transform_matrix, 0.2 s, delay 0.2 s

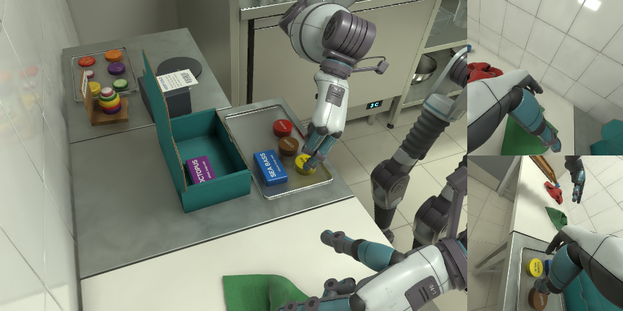R 555 -45 66, 22 -20 -95, 67 74 0, 46, tips 21 12 153, 22 103 154, 9 55 93. L 798 227 169, 34 -77 -54, -91 -41 1, 83, tips 21 14 152, 22 -125 154, 8 -54 93. Base. Camera 1026 397 670, -37 -60 -71, -85 53 -1
right matrix: -0.709 0.668 0.225 0.555 0.639 0.744 -0.196 -0.045 -0.298 0.004 -0.955 0.066; gripper: 0.046; thumb: 0.021 0.012 0.153; index: 0.022 0.103 0.154; middle: 0.009 0.055 0.093
left matrix: 0.231 -0.911 0.342 0.798 -0.490 -0.412 -0.768 0.227 0.840 0.010 -0.542 0.169; gripper: 0.083; thumb: 0.021 0.014 0.152; index: 0.022 -0.125 0.154; middle: 0.008 -0.054 0.093
base: 0.000 0.000 0.000

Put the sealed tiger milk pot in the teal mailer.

right matrix: -0.715 0.661 0.226 0.554 0.632 0.750 -0.194 -0.043 -0.297 0.004 -0.955 0.039; gripper: 0.038; thumb: 0.021 0.017 0.153; index: 0.022 0.097 0.154; middle: 0.009 0.054 0.092
left matrix: 0.231 -0.911 0.342 0.798 -0.491 -0.412 -0.768 0.227 0.840 0.010 -0.542 0.168; thumb: 0.021 0.013 0.152; index: 0.022 -0.130 0.153; middle: 0.008 -0.054 0.094
